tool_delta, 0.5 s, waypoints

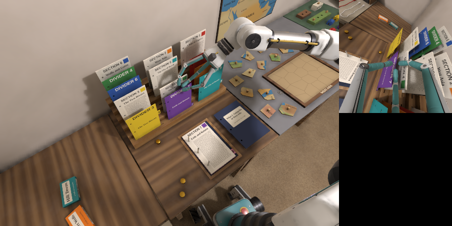R 3 599 515, -73 63 -25, -40 -10 91, 20, tips 0 -16 200, 14 8 199, -14 8 200. Base. Camera 1607, -7 84 54, 100 9 0

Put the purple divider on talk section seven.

R478508528498500496499t500500500i500500500m499500500 B500500500
